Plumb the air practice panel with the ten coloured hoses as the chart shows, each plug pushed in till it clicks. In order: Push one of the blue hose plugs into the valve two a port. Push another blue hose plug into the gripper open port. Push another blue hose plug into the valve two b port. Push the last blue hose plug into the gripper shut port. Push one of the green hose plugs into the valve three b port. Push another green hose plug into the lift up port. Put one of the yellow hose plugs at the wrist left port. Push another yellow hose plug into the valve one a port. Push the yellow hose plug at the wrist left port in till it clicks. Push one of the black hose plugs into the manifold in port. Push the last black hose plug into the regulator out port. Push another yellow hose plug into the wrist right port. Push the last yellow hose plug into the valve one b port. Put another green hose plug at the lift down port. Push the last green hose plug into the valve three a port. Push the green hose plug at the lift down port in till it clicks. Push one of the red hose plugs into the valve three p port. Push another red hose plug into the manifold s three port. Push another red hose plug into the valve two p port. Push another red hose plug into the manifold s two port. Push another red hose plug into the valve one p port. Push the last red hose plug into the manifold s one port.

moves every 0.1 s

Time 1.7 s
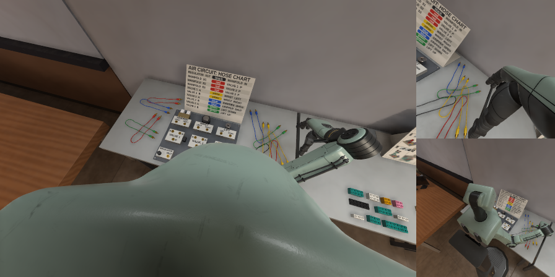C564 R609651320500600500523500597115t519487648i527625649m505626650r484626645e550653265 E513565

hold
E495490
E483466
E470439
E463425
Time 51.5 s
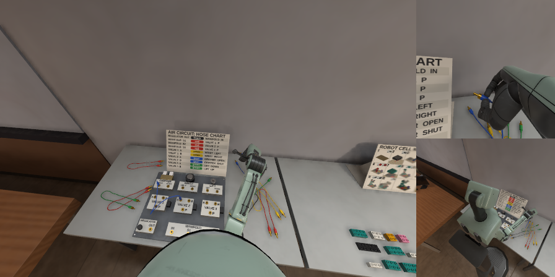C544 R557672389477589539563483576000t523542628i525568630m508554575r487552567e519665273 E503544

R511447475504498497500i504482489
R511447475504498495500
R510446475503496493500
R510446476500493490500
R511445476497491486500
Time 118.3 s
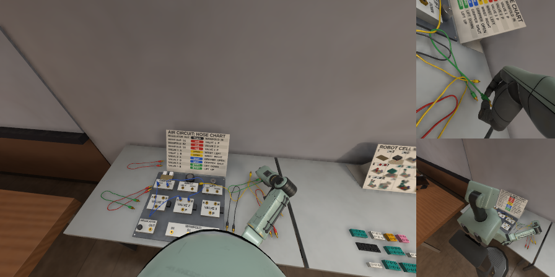C544 R589701366534591524454494589001t522541628i525568630m508554576r487552567e528665267 E503544

R491451496503500498500t502511495i502490495
R491448495507500497500t502513493i502489493
R490448495510500496500t502515492i502487492
R490448495514500494500t503517491i503486491
R490448495517500492500t503518490i503484490
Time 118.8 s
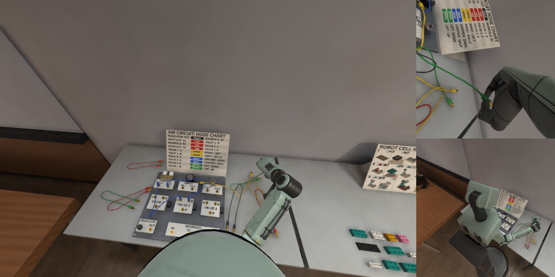C544 R584672364542581540453482586000t522541628i525568630m508554576r487552567e524667263 E503544

R490448495519500491500
R490449494521500490500t503519490i503482490
R491450494523500489500
R491450495525500488500
R490450495525500488500
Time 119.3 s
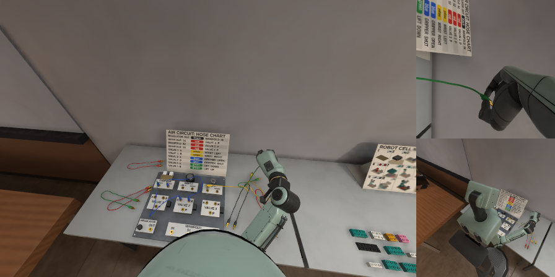C544 R579643362556548568447458573000t521542628i524568631m508554576r487552567e515670253 E503544

R490450495525500488500
R491450496526500487500
R492451496526500488500
R492451495524500489500
R492451495523500489500
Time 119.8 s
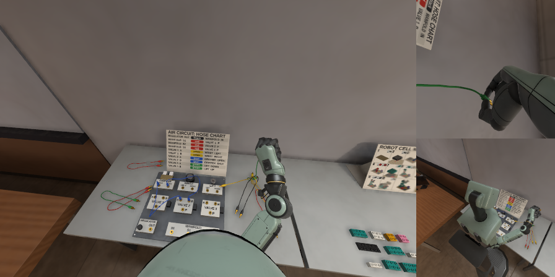C544 R574616360561505579436443553000t521542628i524567631m508554576r487552567e508671247 E503544

R491451496521500490500
R492451496519501491500
R492453497516501492500
R493457497512500494500
R494463497508500496500
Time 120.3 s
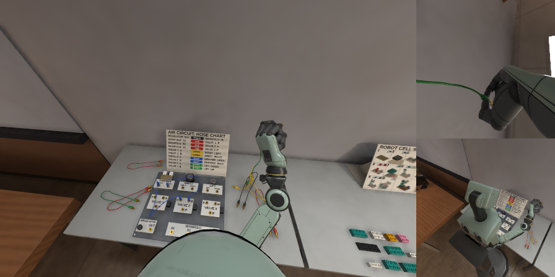C544 R570586358559470575427440534000t521542628i524567631m508554576r487552567e512670252 E503544

R494468497506500497500
R494472498504500498500
R496478499502500499500t503515493i503485491m500500499r500500499
R497483499t503511495i502489493m500501498
R498489499501500500500t503508497i502492495
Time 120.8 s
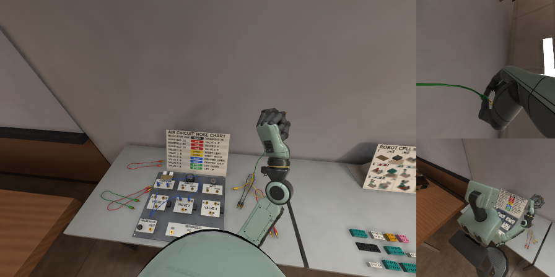C544 R567574357558465573426441531000t522542628i525567631m508554575r487552567e517669257 E503544

R499494499
Rm500500501
hold
hold
hold
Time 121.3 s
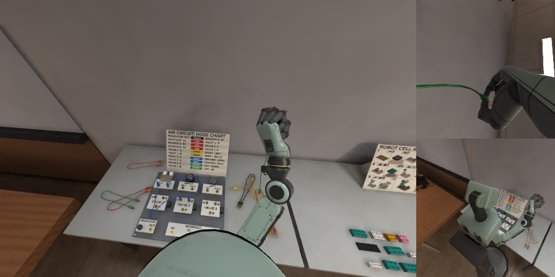C544 R567573357558465573426440530001t523541629i526567630m508555575r487552567e518669258 E503544

hold
hold
hold
hold
hold
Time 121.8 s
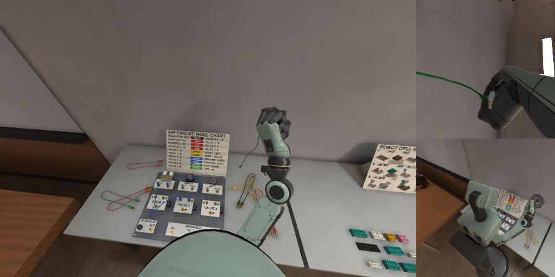C544 R567573357558465573426440530001t523541629i526567630m508555575r487552567e517669258 E503544

hold
hold
hold
hold
hold
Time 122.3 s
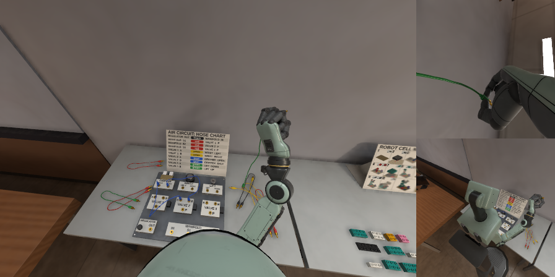C544 R567573357558465573426440530001t523541629i526567630m508555575r487552567e517669258 E503544

hold
hold
hold
hold
hold
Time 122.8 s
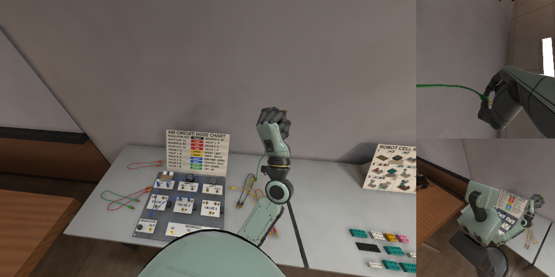C544 R567573357558465573426440530001t523541629i526567630m508555575r487552567e517669258 E503544

hold
hold
hold
hold
hold
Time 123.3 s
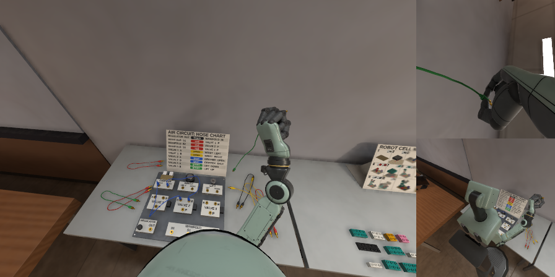C544 R567573357558465573426440530001t523541629i526567630m508555575r487552567e517669258 E503544

hold
hold
hold
hold
hold
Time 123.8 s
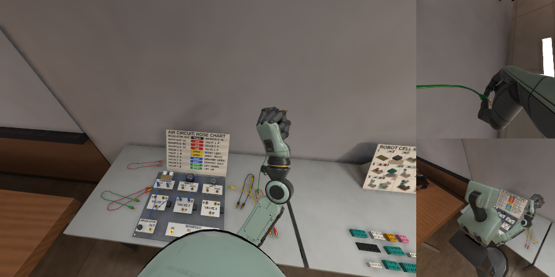C544 R567573357558465573426440530001t523541629i526567631m508555575r487552567e517669258 E503544

hold
hold
hold
hold
hold
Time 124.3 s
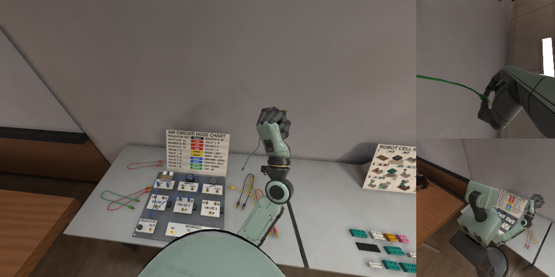C544 R567573357558465573426440530001t523541629i526567631m508555575r487552567e517669258 E503544

hold
hold
hold
hold
hold
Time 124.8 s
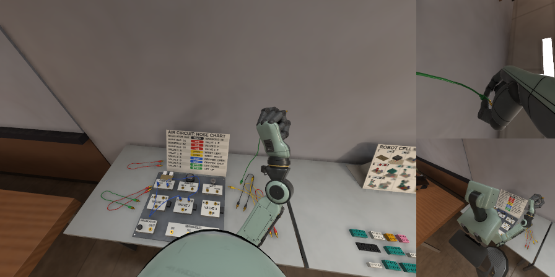C544 R567573357558465573426440530001t523541629i526567631m508555575r487552567e517669258 E503544

hold
hold
hold
hold
hold
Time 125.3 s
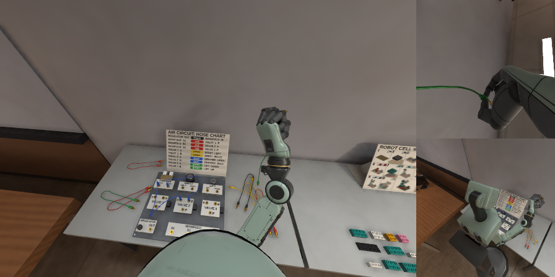C544 R567573357558465573426440530001t523541629i526567631m508555575r487552567e517669258 E503544

hold
hold
hold
hold
hold
